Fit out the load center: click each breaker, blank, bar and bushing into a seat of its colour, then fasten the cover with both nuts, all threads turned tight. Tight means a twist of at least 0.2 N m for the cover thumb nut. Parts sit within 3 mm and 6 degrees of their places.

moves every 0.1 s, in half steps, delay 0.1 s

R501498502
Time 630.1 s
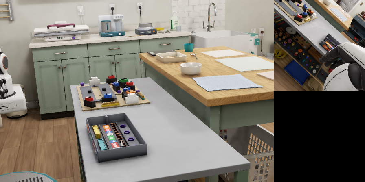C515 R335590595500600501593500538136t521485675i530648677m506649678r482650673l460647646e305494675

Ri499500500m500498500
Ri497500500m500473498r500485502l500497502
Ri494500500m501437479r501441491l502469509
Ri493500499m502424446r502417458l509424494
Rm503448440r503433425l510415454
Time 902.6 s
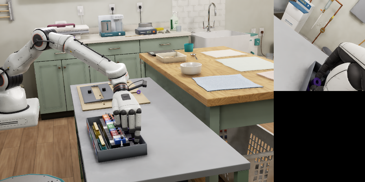C515 R490634571505598480523480405007t523546676i523586679m510564589r486561579l469560572e389542660

hold
hold
R498504501499498496500
R496512501500498492500
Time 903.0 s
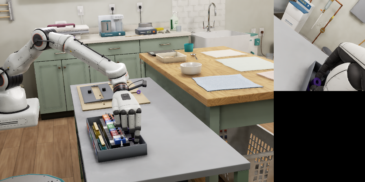C515 R490634572505598480523480405007t523546676i523586679m510564589r486561579l469560572e388542660

R494514500502500494500
R497510503
R498506506
R496500507502500501500
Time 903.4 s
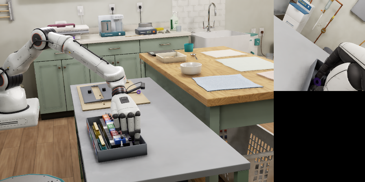C515 R490637572509598481523479405007t523547676i523586679m510564589r486561579l469560572e388542660

R496498501512500503500
R497498495521500506500
R501500490528500505500
R501500490526500505500
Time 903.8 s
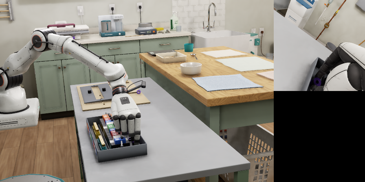C515 R489638572506599491523490403007t523547676i523586679m510564589r486561579l469560572e388543658

R501500496516498502500
R498496499
R498496501500500500500
hold
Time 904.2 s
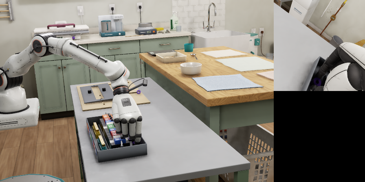C515 R490638571504600501524500403007t523547676i523586679m510564589r486561579l469560572e389548654

hold
Rt499510497i501488496
Rt500503499i501496499
Rt500499500i500501500
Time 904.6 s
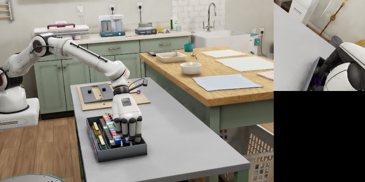C515 R490638571503600501524500403008t522546676i522586679m510564589r486561579l469560572e390548654

Rt500499500i500501500
Rt500498500i500501500
Rt500498500i500502500
Rt500495500i499506499m500499502r500499502l500499502
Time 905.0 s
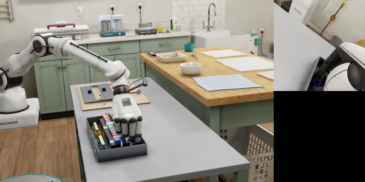C515 R490638571503600501524500403011t522544676i522589679m510564589r486561579l469560572e390548654

Rt500491500i499510499m499501505
Rt499493500i499507499m499500507r500497508l501497507
Rm500496508r500498507l502496506
Rm500498509r500499507l501498507
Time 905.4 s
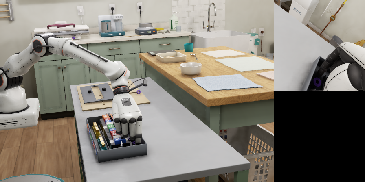C515 R490638571503600501524500403023t522536676i521598678m509564595r486558585l469557577e390548654

Rr500499507l501500505
Rm500502505r500500508
Rm500500503r500500509l501500502
Rr500501507
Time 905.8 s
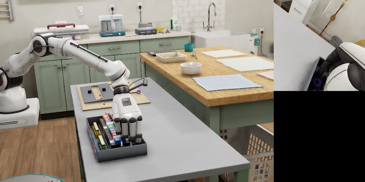C515 R490638571503600501524500403023t522535676i521598678m509562604r486557595l470556583e390548654

R498494501l500500501
R498470501r500500502
R497442503m500500501r499500502
R499412512r500498497
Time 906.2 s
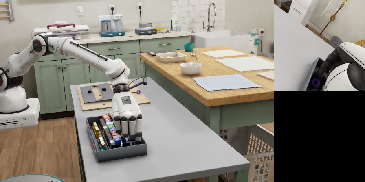C515 R490634571503600501524500403023t522535676i521598678m509562605r486557600l470556585e389548655

R498406531501496498500r500498495
R500428570501490496500r500500497
R501464610502484494500r500500497
R502492631504478495500r500501498
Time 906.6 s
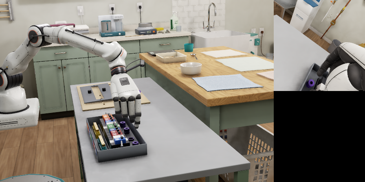C515 R490619582506600501528500404023t521535676i521598678m509561605r486556597l470556585e384538660

R501500633504476493500
R500502631506474491500r500501499
R499502632506472491500
R501502633506470491500
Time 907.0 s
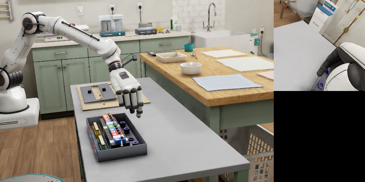C515 R490619611511599505546499411023t521535676i521598678m509561605r486557595l470556585e375524672

R502504629508470492500r500500499
R500504629510468492500
R500502631511466491500
R502502631513466491500
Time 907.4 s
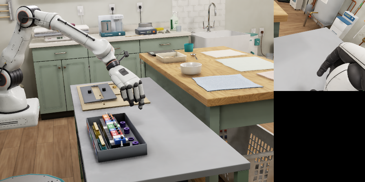C515 R491620639515598512565499424023t521535676i521598678m509561605r486557594l470556585e367517681

R502504629512466493500
R504504632512464493500
R505504628512466493500
R505504628514466493500
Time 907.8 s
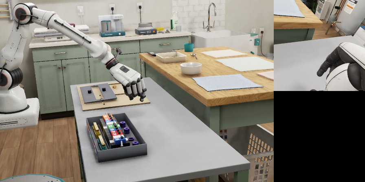C515 R491621668516596522582500443023t521535676i521598678m509561605r486557594l470556585e362513687

R504504632516466494500
R506504632514466493500
R506502632514466495500
R506504630516468496500
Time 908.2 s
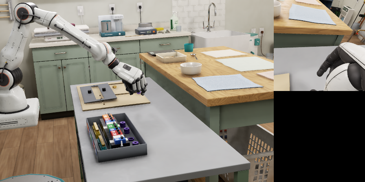C515 R492622696512593534594500465023t521535676i521598678m509561605r486557594l470556585e362513691

R506502630516470496500
R507502628513472497500
R509500629513474497500
R508502624513476499500
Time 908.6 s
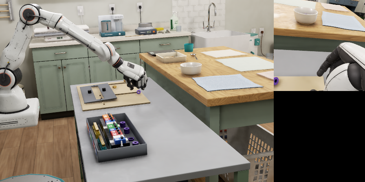C515 R493623725505590543599501486023t521535676i521598678m509561605r486557594l470556585e366515695

R506502616511478499500
R504504601509482498500
R503506582509488498500
R505510557507492498500
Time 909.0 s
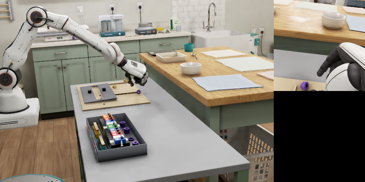C515 R493625749498588548600501501023t521535676i521598678m509561605r486557594l470556585e372518701

R504516538
R502510517
hold
hold
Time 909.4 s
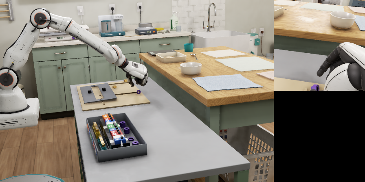C515 R494627756497587550600501504023t521535676i521598678m509561605r486557594l470556585e375521703

R500498500
hold
hold
R499498498
hold
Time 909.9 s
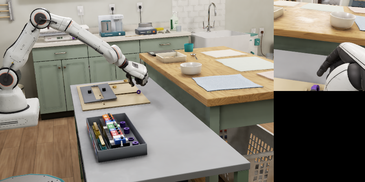C515 R494627756498586550600500504023t521535676i521598678m509561605r486557594l470556585e375521703

hold
hold
R502508499499498502500
R504520499498496501500
R502530499
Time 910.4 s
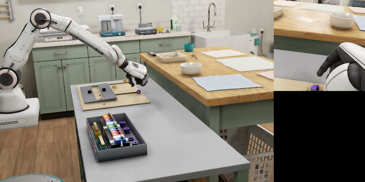C515 R494628756497587550600501504023t521535676i521598678m509561605r486557594l470556585e376521703

R498532499
R498532501
R498532506
R499524504500500500500
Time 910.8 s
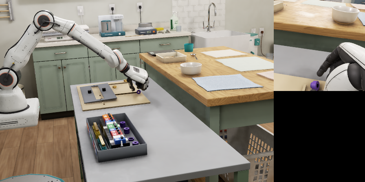C515 R494635756496587549600501506023t521535676i521598678m509561605r486557594l470556585e380524704

R498512501
hold
hold
hold
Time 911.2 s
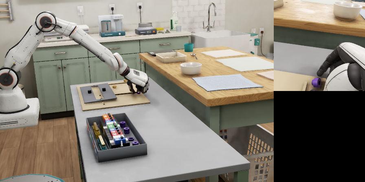C515 R494639757496587549600501506023t521535676i521598678m509561605r486557594l470556585e381525704

Rt500502500i500498500
Rt500504500i500496500
Rt500504500
Rt500504500i500496500
Rt500504500i500496500
Ri500496500
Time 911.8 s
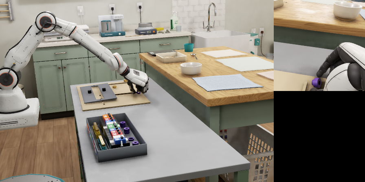C515 R494639757496587549600501506017t522540676i522594678m509561605r486557594l470556585e381525704

Rt500504500i500496500
Ri500496500
Rt499504500i500496500
Rt499504500i500495500
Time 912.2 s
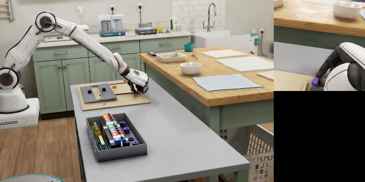C515 R494639757496587549600501506010t522544676i522589678m509561605r486557594l470556585e381525704

Rt499504500i500495500
Rt500502499i500497499m500500499
Rt500507498i501493498m500500496r500501497l500500497
Rt501510497i502490497m500499495r500500496l501500496
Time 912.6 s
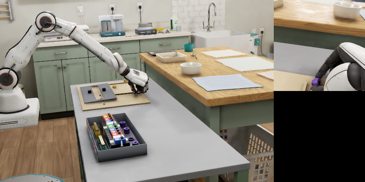C515 R494639757496587549600501506007t521546677i522587679m509562605r486557594l470556585e381525704

Rt501506498i501495498m500500495r500500496l501501496
Rt500505499i500497499m500500495r500500496l501501496
Rm500500495r500500496
Rm500500496r500501496l500501497
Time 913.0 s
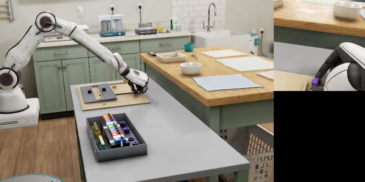C515 R494639757496587549600501506007t522546676i522586678m509562599r486557589l470557580e381525704

Rm500500496r500501496l500501497
R499494498
R499474498m500501498r499502498
R499448498
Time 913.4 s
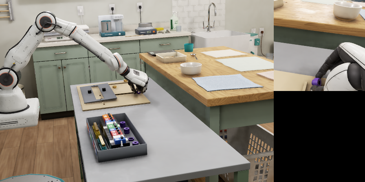C515 R494639757496587549600502506007t521546677i522587678m510562594r486558584l470558576e381525704

R495430495492500500500i501495498r499502499l500500499
R492426490484500500500t501507498i501493498m499501498r500501498l500501498
R482444468477500500500t501508498i501492498m499501497r500501497
R470466442471500498500t501509497i501491497r500501497l500501498
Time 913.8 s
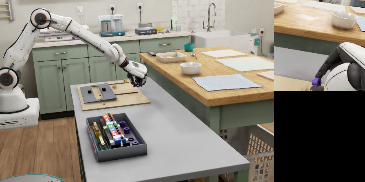C515 R494628756496589546600501505007t521546677i522587678m510563593r485560583l469558575e374520704

R462486427469498498500t501510497i501489497m500500498
R461494423467498499500i502489497r500501499
R463498424465500501500t502511497
R462498425463500500500
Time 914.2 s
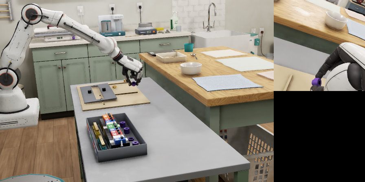C515 R487622740498597525600501505007t522547676i522586678m509564590r486561580l468559573e364514702

R460498425461500500500t501511497
R460498425461500500500
R462498427461500500500
R462498427461500500500
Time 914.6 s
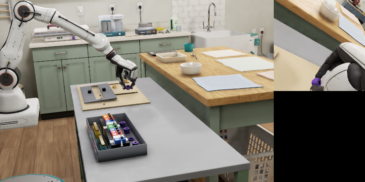C515 R479622723500600499600501504007t522547676i523586678m509564589r486561580l468559573e356510701

R460500427459500499500
R460500427461500500500
R460502427463500500500
R462504425465500501500
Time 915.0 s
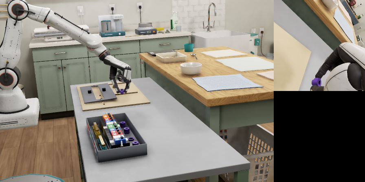C515 R471622706501596472600500504007t522547676i523586678m509564589r486561580l468559573e349508700

R465520432467500499500
R470540444469500500500
R480560466475500501500
R491572489479500501500
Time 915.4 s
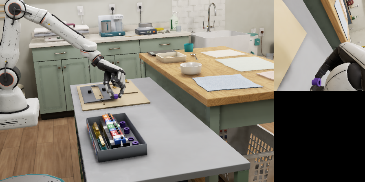C515 R463626690502587451600500504007t522547676i523586678m509564589r486561580l468559573e347508700

R496568499
R498554501
R498534499
R498518499t502509497i501491497
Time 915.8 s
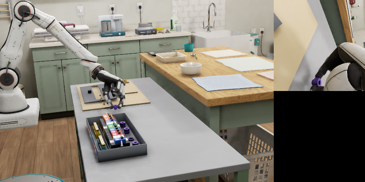C515 R463639688501582443600501504007t522547676i523586678m509564589r486561580l468559573e357511703

R498506499t501505499i500495499m500500499l501500499
Rt501503499i500496499m500500501l501500500
R498500499m500500502r500500501l501499501
Rt501504499r500499502l501499502
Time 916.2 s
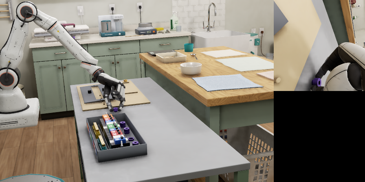C515 R463642688502582443600501504008t522546676i522587678m509564589r486561580l469559572e359512703

Rm500500502
hold
Ri500497499
Rt500502500i500499500
Rt500499500i500501500m500500499
Ri500501500
Rt500498500i500502500
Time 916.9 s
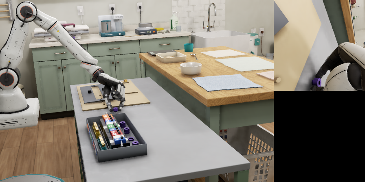C515 R463642688502582443600501504009t522545676i522587678m509563591r486560582l469558574e359512703

Rt500498500i499503500
Rt500495500i499506500m500500501
Rt500490500i499511500m500499507r500498505l500500504
Rt500489500i500510500r500498506l500499505
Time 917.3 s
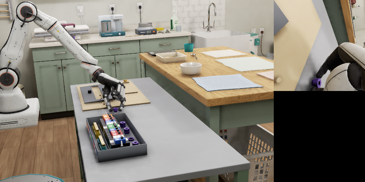C515 R463642688502582443600501504015t522541676i521592678m509563592r486560582l469558574e359512703

Rt500491500i500508500m500500504r500499504
Rt500497500m500500503r500500503l500500502
Rt500502500m499499508r500499507l501498506
Rt500508499i500495499m499499506r500499505l501498504
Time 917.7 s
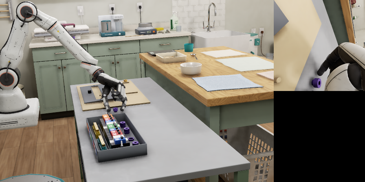C515 R463642688502582443600501504029t521532676i521601678m509562599r486558588l469557580e359512703

Rt500512498i501489498m500500499r500500498l501500499
Rt501513498i502487498m500500495l501501496
R498498499t501508499m500500495r500500496l501501496
R498482501t500492502i499507502m500501506r500500505l500499504
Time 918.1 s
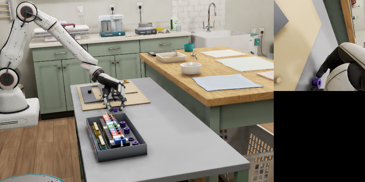C515 R463642688502582443600501504009t522545674i523590676m509561599r486557589l470557580e359512703

R499464504t499489502i498508502m500500503r499501505l500499502
R499462502513500499500m500500503r500500503l500500502
R497474495525500501500m500500503r500500501l500500502
R496484491531500502500
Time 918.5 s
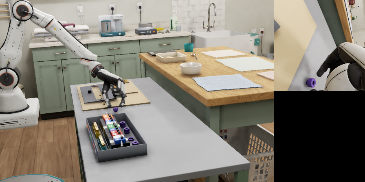C515 R463636689502585448600500504022t521536676i522597678m509561602r486558593l470556582e355510702

R499486489533500501500
R501486490533500501500
R498488491529500502500
R500492494521500499500
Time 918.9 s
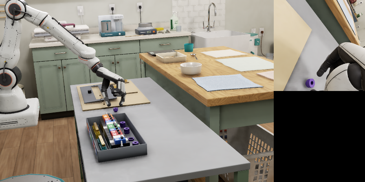C515 R462634689501595469600501505023t521535676i521598678m509561605r486557593l469556584e349508697

R499492496516502500500
R497494495516502500500
R499494496515500500500
R499496496515500500500
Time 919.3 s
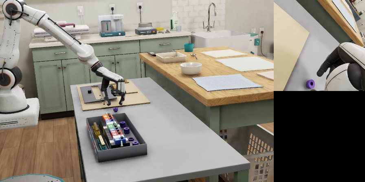C515 R462633688500598481600500504023t521535676i521598678m509561605r486557593l469556584e347507695

R499494496515500500500
R498492493516500500500
R500492494516500500500
R499492496516500500500
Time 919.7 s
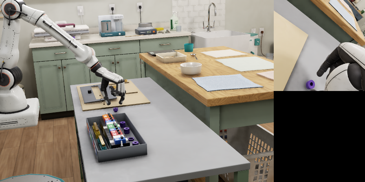C515 R462632688500600492600500504023t521535676i521598678m509561605r486557593l469556584e346507694

R499494498515500500500
R501496498
R500498500
hold
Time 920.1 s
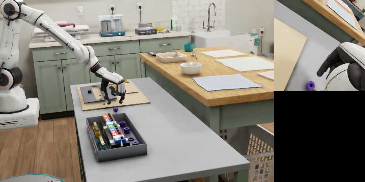C515 R463631688500600500600500504023t521535676i521598678m509561605r486557593l469556584e346507692

hold
R498478499502504501500
R498462499502508501500
R499480498500510500500
R500512500499510502500
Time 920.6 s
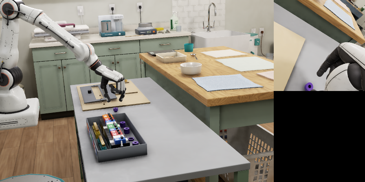C515 R463627688500600501600500501023t521535676i521598678m509561605r486557593l469556584e344507693

R500532500499508502500
R500534500500504500500
R498520499
R498506499
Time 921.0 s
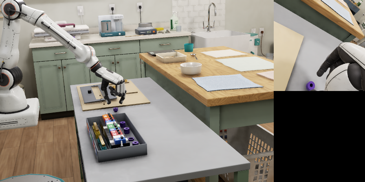C515 R463632688499600501600501496023t521535676i521598678m509561605r486557593l469556584e347508693

hold
hold
R498510499
R498520499
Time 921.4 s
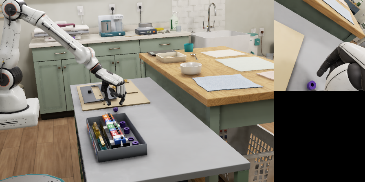C515 R463633688500600501600500496023t521535676i521598678m509561605r486557593l469556584e347508693

R498526499
R500522500
R500520500
R500516500
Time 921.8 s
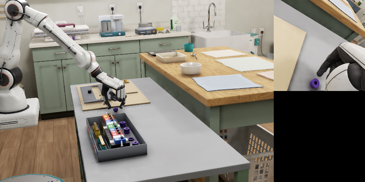C515 R463638688499600501600501496023t521535676i521598678m509561605r486557593l469556584e350509692

R498508499
hold
hold
Rt500503500i500498500
